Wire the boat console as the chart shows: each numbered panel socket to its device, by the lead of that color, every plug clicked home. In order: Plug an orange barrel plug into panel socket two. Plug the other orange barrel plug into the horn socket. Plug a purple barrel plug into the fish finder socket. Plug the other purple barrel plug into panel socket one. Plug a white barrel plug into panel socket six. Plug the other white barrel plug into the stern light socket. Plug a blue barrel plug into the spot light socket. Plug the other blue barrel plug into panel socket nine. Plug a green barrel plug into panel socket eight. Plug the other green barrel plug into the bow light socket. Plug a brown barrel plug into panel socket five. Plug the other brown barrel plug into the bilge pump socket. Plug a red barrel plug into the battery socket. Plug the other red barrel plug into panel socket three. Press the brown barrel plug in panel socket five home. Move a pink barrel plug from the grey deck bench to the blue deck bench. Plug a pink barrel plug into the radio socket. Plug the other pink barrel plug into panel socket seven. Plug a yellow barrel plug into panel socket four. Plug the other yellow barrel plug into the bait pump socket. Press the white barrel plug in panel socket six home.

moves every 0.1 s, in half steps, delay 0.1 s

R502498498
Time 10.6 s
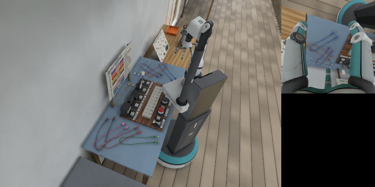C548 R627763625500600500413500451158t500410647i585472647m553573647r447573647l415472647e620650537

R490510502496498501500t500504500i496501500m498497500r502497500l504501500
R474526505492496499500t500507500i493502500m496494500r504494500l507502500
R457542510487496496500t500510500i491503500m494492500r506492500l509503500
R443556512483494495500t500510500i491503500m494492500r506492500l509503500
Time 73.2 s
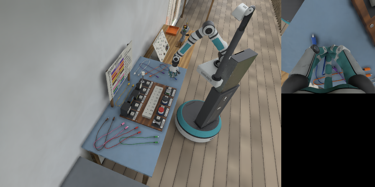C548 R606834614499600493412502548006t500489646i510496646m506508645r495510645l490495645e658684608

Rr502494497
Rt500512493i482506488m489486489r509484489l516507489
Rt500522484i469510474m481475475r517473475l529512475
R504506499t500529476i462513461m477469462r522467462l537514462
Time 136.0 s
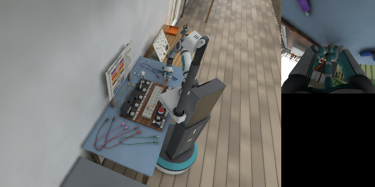C548 R590836602490582444589483459007t500489646i510497645m506509645r494511646l489493646e603705574

R501498496541500492500i496501498
R500498490541500492500
R500498488541498492500
R499498486541498492500
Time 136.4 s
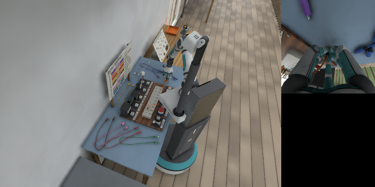C548 R590836603495596473589492455007t500489646i510497646m506509646r494511646l489494646e602689563

R499498486541500492500
R499498486539500493500
R500500488531500494500
R501502492522500496500l505504497
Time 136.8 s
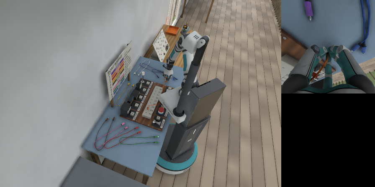C548 R590835602500600499589500454007t500489646i510497646m506509646r494511646l489494646e600682555

R501502494518500497500t500502499i497501499m499497499r501496499l504503498
R501502496518500497500t500502499i496501498m497497498r502495498l505504498
R501502496516500497500
R501502496504500499500
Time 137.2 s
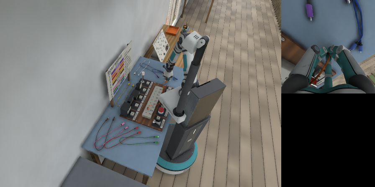C548 R590834601503599515589504454005t500490646i510497646m507508646r494510646l489495646e599680552

R501504496490500502500t500503498i495502497
R502504498484500503500m497497498
R502504498484500503500
hold
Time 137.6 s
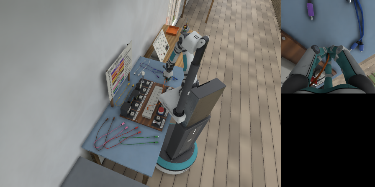C548 R589834601502600510589503454004t500490645i509497645m506508645r495510645l490495646e599680553

R502504498
hold
Rl504503497
Rt500506497i492503495m494493495r504491495l509505494
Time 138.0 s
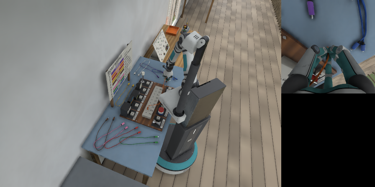C548 R589834600501600508589502454004t500490645i509497645m506508645r495510645l491495646e599680553

Rt500516490i478507484m486481484r513480484l522509483
Rt500517489i477508482m485480482r514479482l524510481
R502502500t500517489i477508482m485480481r514478481l525510480
R502500502t500517488i476508481m485479480r514477480l525510479
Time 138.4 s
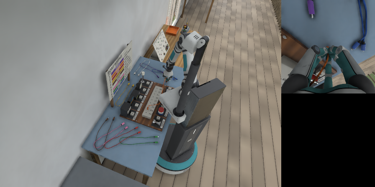C548 R589834600501600507589502454002t500492645i507497644m505507645r495509645l491495645e599680553

Rt500518487i475508480m484478479r515477478l526511478
R502498500i475508479m484478478r516476478l527511477
Rt500519486i474508478m483477477r516475476l528511476
Ri473508478m483476476r517475476l529512475
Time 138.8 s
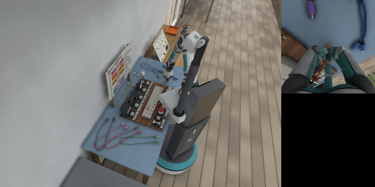C548 R589834600501600507589502454001t500492644i507499644m505507645r495509645l491495645e599680553

hold
hold
hold
hold
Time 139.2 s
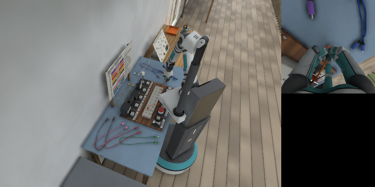C548 R589834600501600507589502454001t500492644i507499644m504507645r495509645l491495646e599680553

hold
R504498497
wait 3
R502494500
R502488500
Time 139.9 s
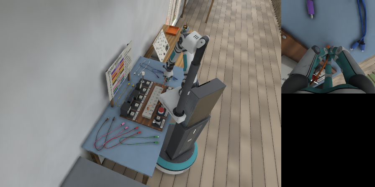C548 R590834600501600507589502454001t500492644i507499644m504507645r495509645l491495646e599680552

R502478498
R500472498
R500480500
hold
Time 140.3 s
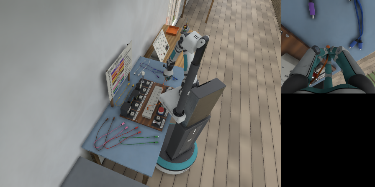C548 R590830600501600507589502454001t500492644i507499644m504507645r495509645l491495646e600677549

hold
hold
R502474498
R502452498
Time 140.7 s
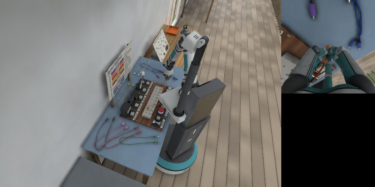C548 R590830600501600507589502454001t500493644i507499644m504507645r495509645l491495646e600677549

R502444498
R502448498498500500500
R502468500
hold
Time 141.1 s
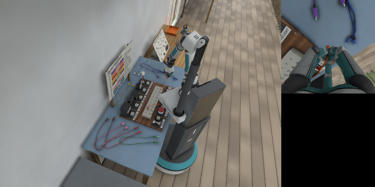C548 R590819600501600507589502454001t500493644i507499644m504507645r495509645l491495646e602671541

hold
hold
B499499500
B493495500
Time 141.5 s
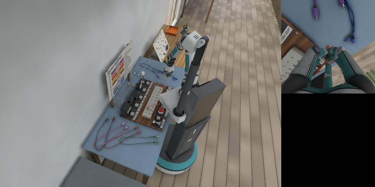C548 R590818600501600507589502454001t500493644i507499644m504507645r495509645l491495646e603671540

B483486500
B472477500
B465471500
B462470500
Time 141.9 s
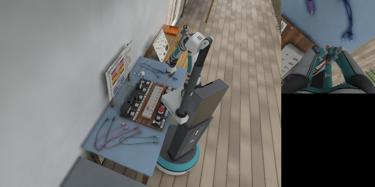C548 R597818597502600507589502454001t500492644i507499644m504507645r495509645l491495646e611671536

B465472500
B472477500
B483486500
B494495500
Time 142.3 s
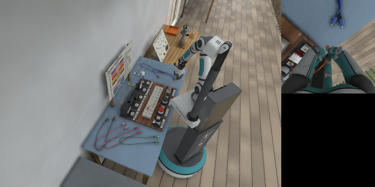C548 R616817589501600507589502454001t500493644i507499644m504507645r495509645l491495646e629671530

R494500501
hold
hold
hold
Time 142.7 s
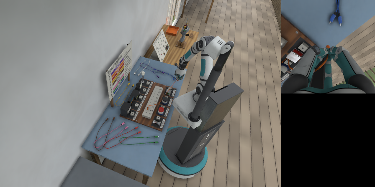C548 R617818589501600507589502454001t500493644i507499644m504507645r495509645l491495646e630671529

hold
hold
hold
R499472496504498501500
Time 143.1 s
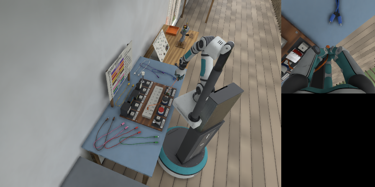C548 R618818589501600507589502454001t500492644i507499644m504507645r495509645l491495646e631671529

R498446490511496502500
R487430472513490504500
R472428456511484502500
R452442436508474501500t500520484i472508475m483475474r518473473l530512472
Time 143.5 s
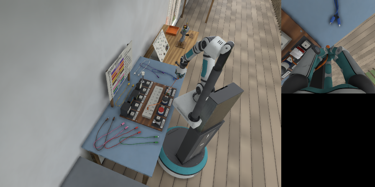C548 R616808587499599513590506458001t500492644i507499644m504507645r495509645l491495646e633666517

R435462420504464501500t500523482i469509471m481472470r520471469l534514468
R425478412500456500500t500526479i466510466m479470465r522468464l536515463
R421490413498452498500t500527477i465510463m478469462r523467461l538515460
R419498415495450497500i465510464l537515460
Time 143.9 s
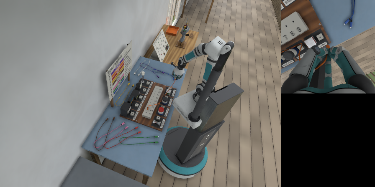C548 R600798568495598517599507487000t500493644i506499643m504507644r495508645l492495646e635660497

R420500417495450497500
R422500417496450499500
R424500418496448499500
R426500418498448498500
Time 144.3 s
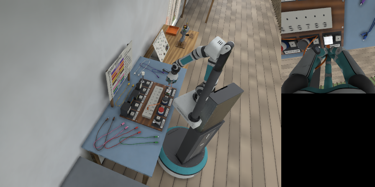C548 R583798549493599512597504524000t500493644i506499643m504506644r495508645l492495646e634660493

R430500415498450498500
R435500412498450498500
R440500407498448498500
R448500404498448498500
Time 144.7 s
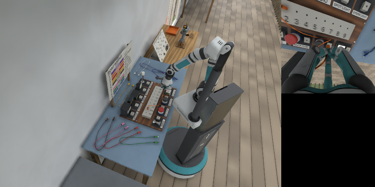C548 R569798533491599510584502555000t500493644i506499643m504507644r495508645l492495646e632660491

R453500399496450499500
R463500395496450499500
R470502392497450496500
R479508388497450494500
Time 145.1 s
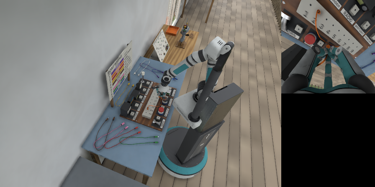C548 R559798510491599506557501582000t500493644i506499643m504507644r495508645l492495646e630660489

R488518388497450492500
R493536396498454488500
R496552409497460484500
R496564436497470482500
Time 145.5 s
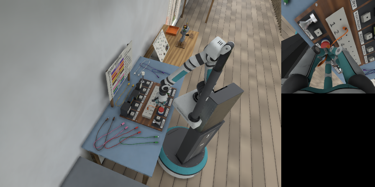C548 R556803486496600503523498597000t500493644i506499643m504507644r495508645l492495645e623661486

R499568462499482482500m479469463r523468461
R500562480499490484500i466510465
R501550492500496488500
R502528498
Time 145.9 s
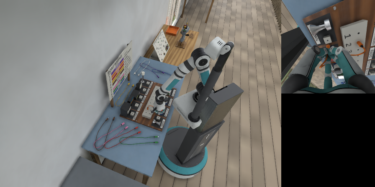C548 R555817476509600503507496600000t500493644i505498643m503507644r494508645l492495645e604668481

Rl536516461
Rt500525480i468509468m480471467r522470465l534515465
Rt500520486i474508477m484475476r518474474l529513474
Rt500518487i475507479m485476478r517475476l528512476
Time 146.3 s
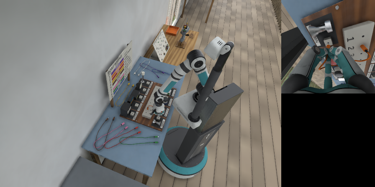C548 R555820476511599503507496600000t500493644i505499643m503507644r495508645l492495645e599670481

hold
Rt500519486m485476477l528513475
R500498502r518475475
hold
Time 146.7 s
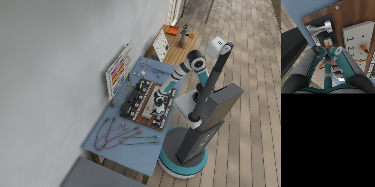C548 R555820476511599503507496600000t500493644i505499643m503507644r494508646l492494645e599670481

hold
hold
R508512499
R512522498
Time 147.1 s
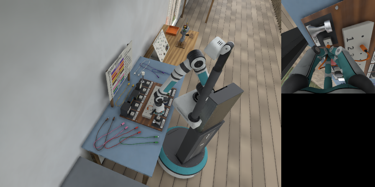C548 R555820476511599503507496600000t500493644i505499643m503507644r494508646l492494645e599670481

R509522496
R504516497
R502510502
R503504506t500520485i474507478m485475476r519474474l529513474
